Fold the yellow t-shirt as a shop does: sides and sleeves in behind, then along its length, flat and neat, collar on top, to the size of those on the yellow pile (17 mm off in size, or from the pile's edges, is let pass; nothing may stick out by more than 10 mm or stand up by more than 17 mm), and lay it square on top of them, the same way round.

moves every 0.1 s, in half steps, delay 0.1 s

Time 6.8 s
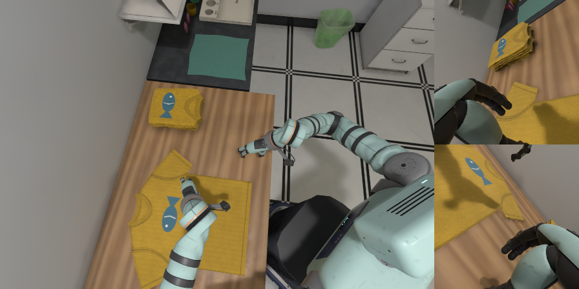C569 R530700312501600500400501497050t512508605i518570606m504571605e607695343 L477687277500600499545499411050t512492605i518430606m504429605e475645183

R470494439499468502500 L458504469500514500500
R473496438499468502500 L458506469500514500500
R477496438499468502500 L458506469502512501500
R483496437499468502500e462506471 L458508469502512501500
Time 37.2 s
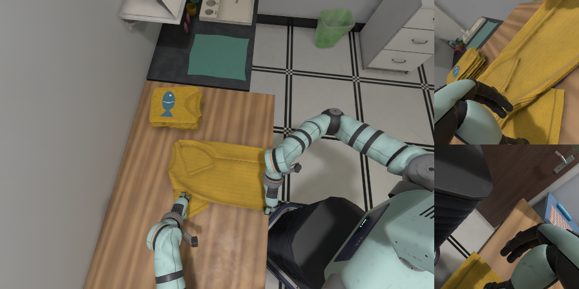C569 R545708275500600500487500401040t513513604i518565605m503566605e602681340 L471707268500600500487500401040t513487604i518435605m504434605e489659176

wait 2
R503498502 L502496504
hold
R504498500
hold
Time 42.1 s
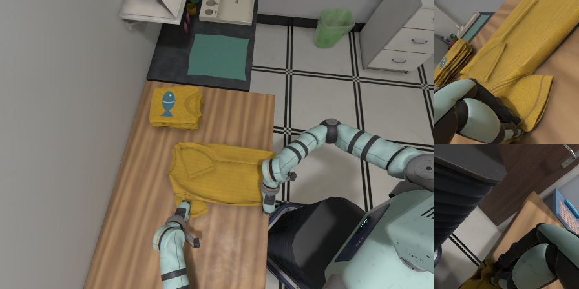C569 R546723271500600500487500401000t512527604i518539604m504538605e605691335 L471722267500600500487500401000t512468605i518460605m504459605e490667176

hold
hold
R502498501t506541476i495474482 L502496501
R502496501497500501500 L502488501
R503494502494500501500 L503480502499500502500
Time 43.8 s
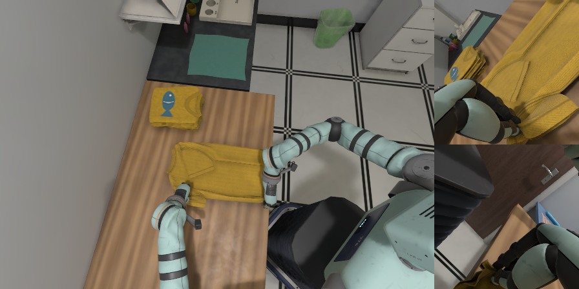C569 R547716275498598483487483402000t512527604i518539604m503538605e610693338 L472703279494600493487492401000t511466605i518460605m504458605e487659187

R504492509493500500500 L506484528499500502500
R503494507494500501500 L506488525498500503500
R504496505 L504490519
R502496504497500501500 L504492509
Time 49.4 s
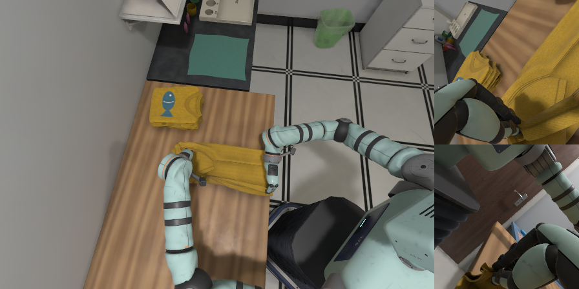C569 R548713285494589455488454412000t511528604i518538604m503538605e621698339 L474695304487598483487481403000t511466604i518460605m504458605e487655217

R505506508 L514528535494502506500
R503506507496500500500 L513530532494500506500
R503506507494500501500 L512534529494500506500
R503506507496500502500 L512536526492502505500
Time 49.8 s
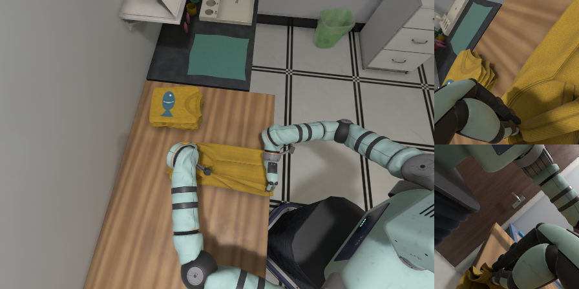C569 R549715287494587451488451414000t511528604i518538604m503538605e622700339 L476702312484596478487476404000t511466604i518460605m504458605e490658226

R501508506494500501500 L511538524492502505500
R501508506 L510538521494500506500
R502508504497500501500 L510534518494500506500
R502506504497500501500 L509530515495502504500
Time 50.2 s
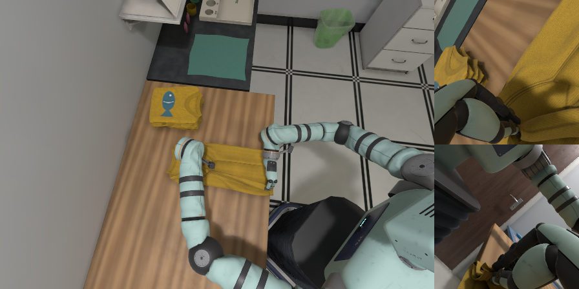C569 R549717288493585448489448416000t511528604i518538604m503538605e623701338 L478712317480594472488470406000t511465604i518459605m504458605e494662236

R502504501496500500500 L508526510495502504500
R502504501497500501500 L506520506495500504500
R502504501499500502500 L504514505
L505510503499500502500
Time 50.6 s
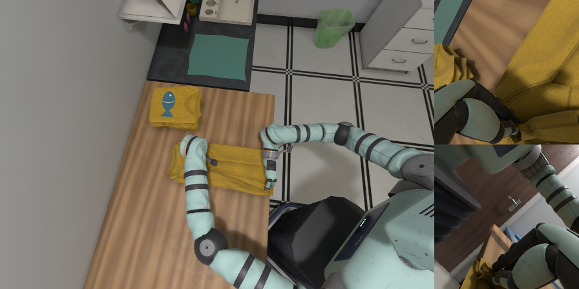C569 R549719289493584446489446417000t511528604i518538604m503538605e624702337 L479717320478593469488466407000t511465604i518460605m504458605e497664240

L503504499
hold
R501498498498500499500
hold
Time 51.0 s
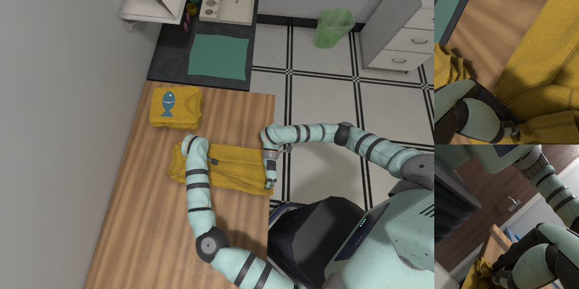C569 R549719289493584446489445417000t511528604i518538604m503538605e624702337 L479718320478592469488466407000t511465604i518460605m504458605e497665240

R503498499500500500500
hold
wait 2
L500496496
hold
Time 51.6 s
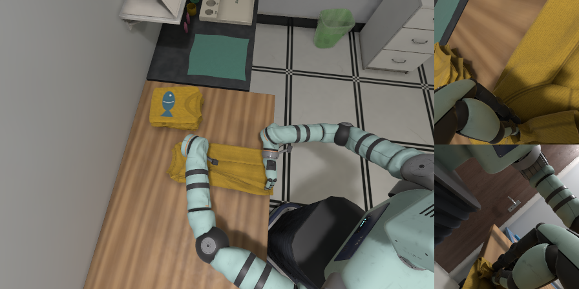C569 R549719289493584446489445417000t511528604i518538604m503538605e624702337 L479718320478592469488466407000t511465604i518459605m504458605e497665240

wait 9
Rm502486491
Rt506535481i496480487m501491493 Lt506468480i497520488m501510493
Rt503516494i499501499m500506499 Lt503489494i499502497m500497498
Rt502495500i500517502m500516501 Lt502511500i500483501m500484500
Rt501489501i500521501m500519501 Lt502518500i500481500
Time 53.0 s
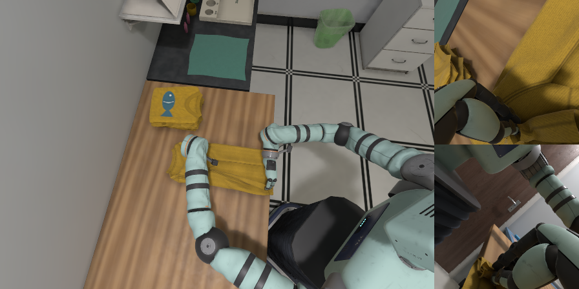C569 R549719289493584446489445417000t511530604i518541605m504542605e624702337 L479718319478592469488466407000t511464603i518457605m502456604e497665240

Rt502485501i499521499m500518500 Lt502521501i500481499m502483500
Rt500490501i500512500 Lt500513501i500490500m501492500
Rt500496500i500504500m500505500 Lt500504500i500497500
Rm500501500
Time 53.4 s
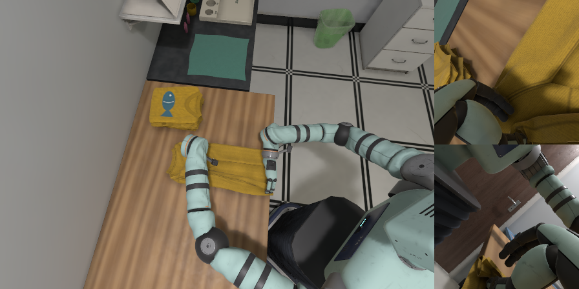C569 R549719289493584446489445417031t513518604i518562605m504561605e624702337 L479718320478592469488466407032t513483604i518438605m504439605e497665240

Ri500498500 Lt500499500
Rt500501500 Li500501500
Lm500501500
R501496498
R501494498 L503494499
hold
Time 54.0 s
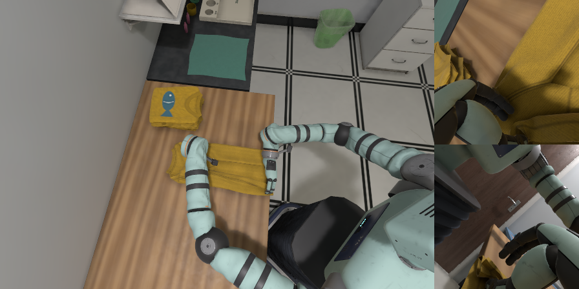C569 R549719289493584446489445417030t513518604i518561605m504561605e624702337 L479718320478592469488466407031t513482604i518439605m504439605e497665240

R502496501 L502494501
R502496504 L503494502
R503494507 L504494505
R504494509 L504494509
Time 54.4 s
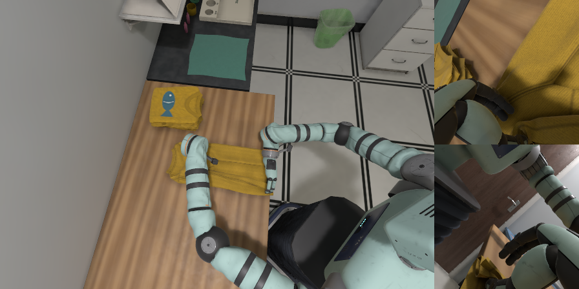C569 R549718290493584446489445417030t513518604i518561605m504561605e624702337 L479717320478592469488466407030t513482604i518439605m504440605e498664241

R503494514 L503492514
R503492518 L504490517
R503488518 L505486518
R503484518 L505484518
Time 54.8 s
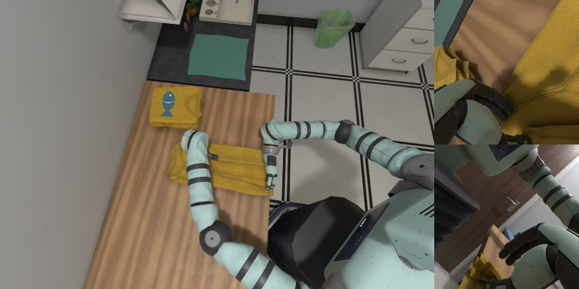C569 R549717294493584446489445417030t513518604i518561605m504561605e624700339 L479716325478592469488466407030t513482604i518439605m504440605e501663246

R502474515 L503474514
R500462514 L502462511
R496454510 L505452503
R494448506 L505446496
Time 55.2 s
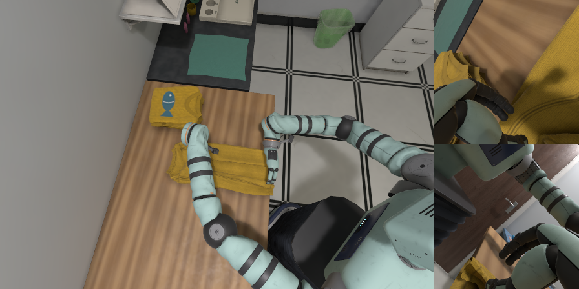C569 R549710297493584446489445417030t513518604i518561605m504561605e624696342 L480709328478592469488466407030t513482604i518439605m504440605e502660249

R496460502 L504460493
R498482499
L502494497
hold
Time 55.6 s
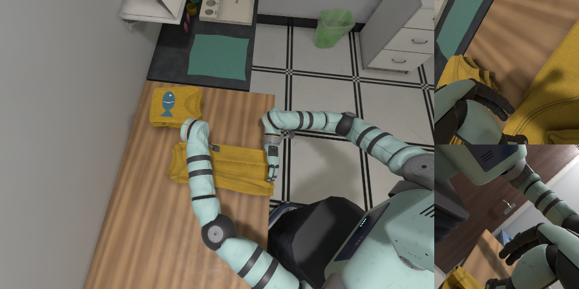C569 R548705298493584446489445417030t513518604i518561605m504561605e622694343 L480704327478592469488466407030t513482604i518439605m504440605e502657248

hold
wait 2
R500498496
hold
hold
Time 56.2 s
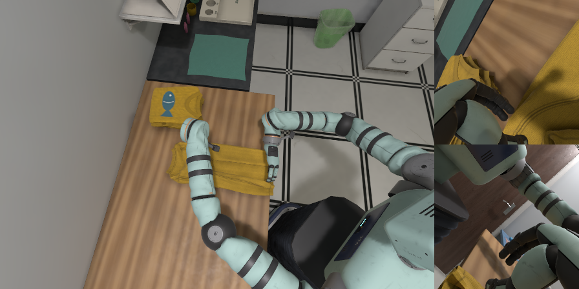C569 R548705297493584446489445417030t513518604i518561605m504561605e622694343 L480704327478592469488466407030t513482604i518439605m504440605e502657248

R499496497503508499500 L502496494501496498500e500494500
R499496494507516497500 L500496488504492498500
R496496491510526495500 L498496485506488499500
R495496490514532492500 L497498482506484499500
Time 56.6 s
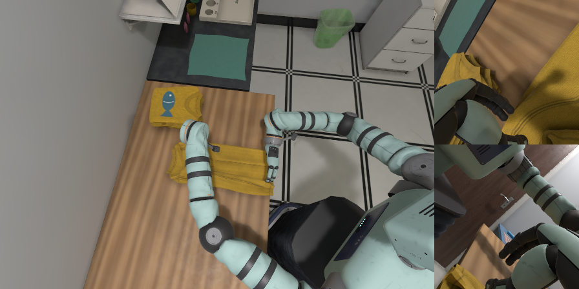C569 R547705297489586451478449417030t513518604i518561605m504561605e625695344 L480704326480593470493468406030t513482604i518439605m504440605e499657245

R495496490514534492500 L498500477508480498500
R494496487514536492500 L497500475509478496500
R494496487514536492500e517500503 L495502473510476495500
R497498486513534494500 L497502475512474496500
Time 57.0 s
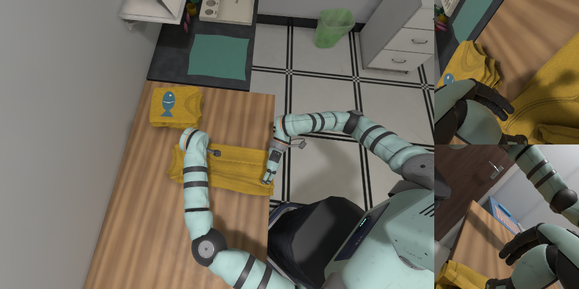C569 R546705295483592464453461421030t513518604i518561605m504561605e630694345 L479705321487596474508474404030t513482604i518439605m504440605e494658237

R497498486513534494500 L497502475511474498500
R497498486514536492500 L499502476509474496500
R499496487514536492500 L499504476509474496500
R500498486514534492500 L497506475509476496500
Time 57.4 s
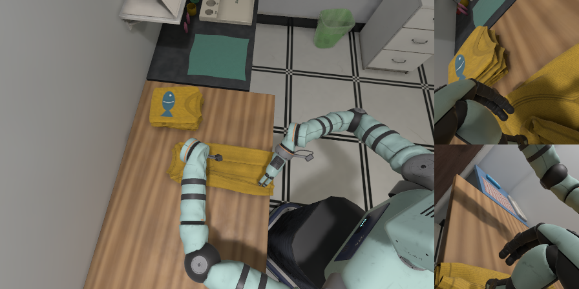C569 R545705293481596477433470431030t513518604i518561605m504561605e631692347 L478706317494598479525481405030t513482604i518439605m504440605e491658231

R499500483511536490500 L499504476511476498500
R499502483506536487500e480502494 L500506474513474499500
R499506483503536488500 L501506472513474499500
R500508481505538489500 L504508472512476500500
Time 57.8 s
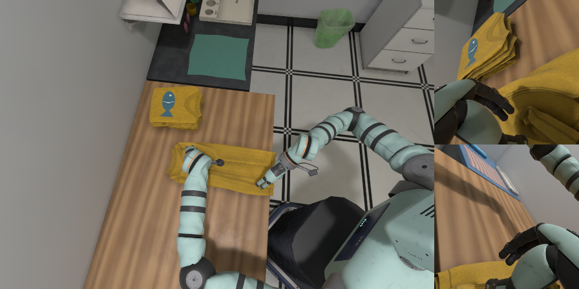C569 R544706290484598489415481450030t513518604i518561605m504561605e628690347 L478708311499599487542489410030t513482604i518439605m504440605e489659223

R500510481505538489500 L505510473511476502500
R500514481505536489500 L506512475509478501500
R500516481505536489500 L505512482509480501500
R501518484503538488500 L504514486509482501500
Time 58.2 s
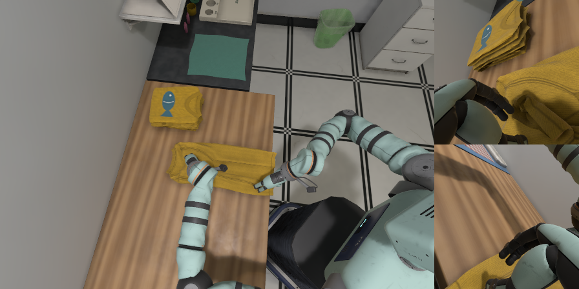C569 R544710286491599496404490476030t513518604i518561605m504561605e621691344 L478711306500600495558496418030t513482604i518439605m504440605e487661215

R500520488503538488500 L505514492507484500500
R501522491505536489500 L508514495506486499500
R502524494503534492500 L507514500503488499500
R504524498500530496500 L506516502500488500500
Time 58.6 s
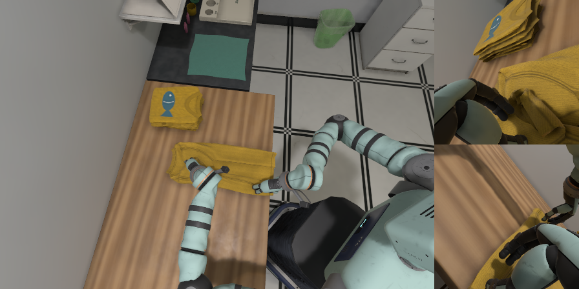C569 R544715284499600500400499503030t513518604i518561605m504561605e613692340 L479715305500600500567500426030t513482604i518439605m504440605e487663213

R506522499501524498500 L505516503499490502500
R504518498500516500500 L503512502499494502500
R503508499500508500500
L503498499
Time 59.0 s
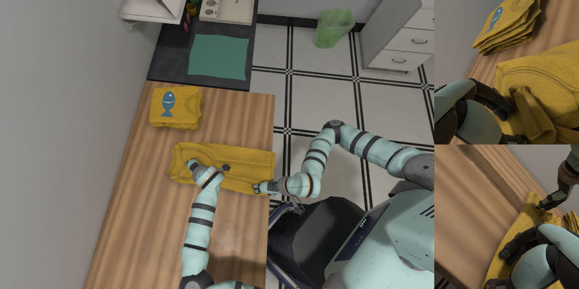C569 R544720284500600500402500520030t513518604i518561605m504561605e612696336 L480719305500600499572500430030t513482604i518439605m504440605e488666215

hold
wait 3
L502496501
hold
hold
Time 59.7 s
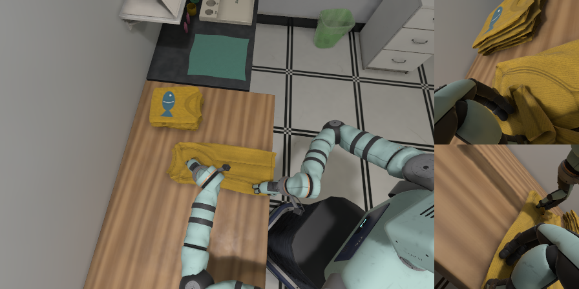C569 R544720284500600500402500520030t513518604i518561605m504561605e612696336 L480719306500600499571500430030t513482604i518439605m504440605e488666215

R502498501 L503498499
hold
R503496499
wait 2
R503498502 L506496502
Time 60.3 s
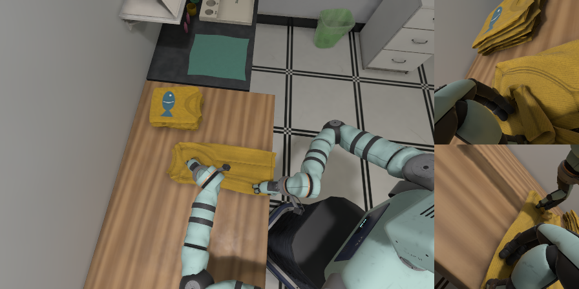C569 R544720284500600500402500520030t513518604i518561605m504561605e612696336 L480719306500600500571500430030t513482604i518439605m504440605e488666215

R503498507 L508496505
R502496511 L511496509
R505496515 L514496511
R505498515 L516496512
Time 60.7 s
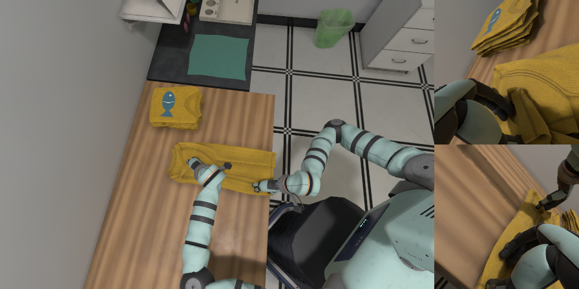C569 R545720287500600500402500520030t513518604i518561605m504561605e614696338 L482719308500600500571500430030t513482604i518439605m504440605e488666217

R504498517 L515496514
R505496518 L515496514
R505496518 L518498513
R504498517 L518498513
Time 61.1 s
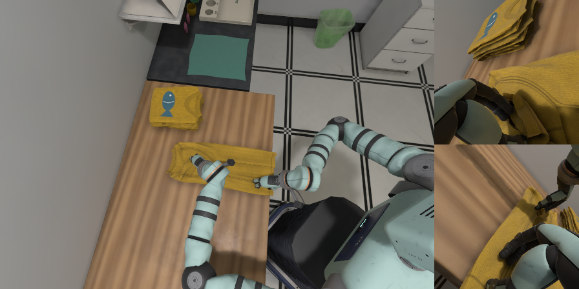C569 R545720291500600500402500519030t513518604i518561605m504561605e617695340 L485719311500600499571500430030t513482604i518439605m504440605e489667221

R504498517 L516496515
R504498517 L516498515
R504498517 L516498512
R504498517 L516498512
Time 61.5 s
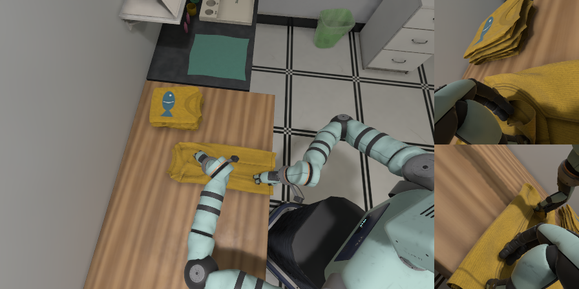C569 R546720294500600500402500519030t513518604i518561605m504561605e619694341 L487719314500600499571500430030t513482604i518439605m504440605e490668223

R504498517 L514500511
R505498515 L512498510
R505498515 L512496510e505496515
R504494512 L511492509
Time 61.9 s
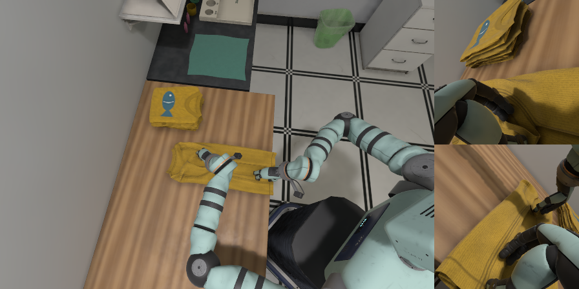C569 R546720298500600500402500519030t513518604i518561605m504561605e622693343 L490719317500600499571500430030t513482604i518439605m504440605e492668227

R504486509 L510486506
R502478508 L508480505
R502472508 L508472505
R503462507 L507462504
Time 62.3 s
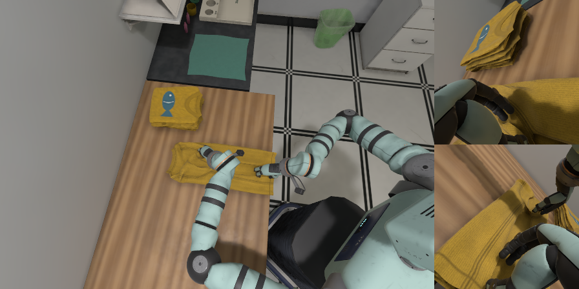C569 R547717300500600500402500520030t513518604i518561605m504561605e623692345 L492716318500600499571500430030t513482604i518439605m504440605e492667229

R504456505 L507456504
R502468504 L506468502
L503484499
R501496498
